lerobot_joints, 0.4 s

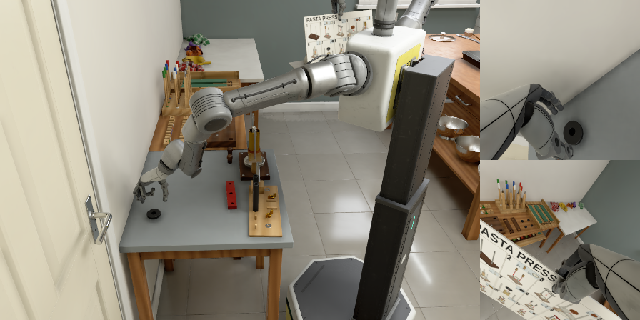R joints 23 112 -14 101 98 -76 39, 501 -624 562, -21 10 -97, 88 -41 -23, 0, tips 17 44 133, 26 56 136, 7 56 135, -11 46 60. L joints 58 68 -111 85 24 -39 124, 631 535 83, -1 0 -100, -77 -63 0, 67, tips 12 -9 134, 26 -92 136, 7 -92 135, -11 -44 71. Torso joints 854. Base. Camera -416 1340 1007, 53 -68 -51, -79 -61 0
{"right_j1.pos": 23.3, "right_j2.pos": 111.6, "right_j3.pos": -13.5, "right_j4.pos": 101.5, "right_j5.pos": 98.3, "right_j6.pos": -76.5, "right_j7.pos": 39.0, "right_grip.pos": 0, "right_thumb_x.pos": 17.5, "right_thumb_y.pos": 43.7, "right_thumb_z.pos": 133.5, "right_index_x.pos": 26.0, "right_index_y.pos": 55.5, "right_index_z.pos": 135.6, "right_middle_x.pos": 7.3, "right_middle_y.pos": 56.1, "right_middle_z.pos": 135.1, "right_ring_x.pos": -10.8, "right_ring_y.pos": 46.2, "right_ring_z.pos": 60.3, "left_j1.pos": 57.9, "left_j2.pos": 68.4, "left_j3.pos": -110.5, "left_j4.pos": 85.3, "left_j5.pos": 24.1, "left_j6.pos": -39.1, "left_j7.pos": 123.9, "left_grip.pos": 64, "left_thumb_x.pos": 11.8, "left_thumb_y.pos": -9.3, "left_thumb_z.pos": 134.3, "left_index_x.pos": 25.6, "left_index_y.pos": -91.8, "left_index_z.pos": 135.6, "left_middle_x.pos": 7.3, "left_middle_y.pos": -92.2, "left_middle_z.pos": 135.4, "left_ring_x.pos": -10.7, "left_ring_y.pos": -43.7, "left_ring_z.pos": 71.3, "t1.pos": 854.3, "forward.pos": 0.0, "left.pos": 0.0, "turn_left.pos": 0.0}

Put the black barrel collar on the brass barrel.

{"right_j1.pos": 23.3, "right_j2.pos": 111.7, "right_j3.pos": -13.4, "right_j4.pos": 101.5, "right_j5.pos": 98.4, "right_j6.pos": -76.6, "right_j7.pos": 38.9, "right_grip.pos": 0, "right_thumb_x.pos": 16.5, "right_thumb_y.pos": 90.7, "right_thumb_z.pos": 103.5, "right_index_x.pos": 15.8, "right_index_y.pos": 22.8, "right_index_z.pos": 114.6, "right_middle_x.pos": 4.0, "right_middle_y.pos": 34.2, "right_middle_z.pos": 121.1, "right_ring_x.pos": -10.7, "right_ring_y.pos": 46.2, "right_ring_z.pos": 60.2, "left_j1.pos": 54.8, "left_j2.pos": 64.6, "left_j3.pos": -110.7, "left_j4.pos": 78.4, "left_j5.pos": 21.5, "left_j6.pos": -35.9, "left_j7.pos": 127.0, "left_grip.pos": 64, "left_thumb_x.pos": 11.6, "left_thumb_y.pos": -9.2, "left_thumb_z.pos": 134.3, "left_index_x.pos": 25.6, "left_index_y.pos": -91.8, "left_index_z.pos": 135.6, "left_middle_x.pos": 7.2, "left_middle_y.pos": -92.3, "left_middle_z.pos": 135.4, "left_ring_x.pos": -10.6, "left_ring_y.pos": -43.7, "left_ring_z.pos": 71.1, "t1.pos": 854.3, "forward.pos": 0.0, "left.pos": 0.0, "turn_left.pos": 0.0}
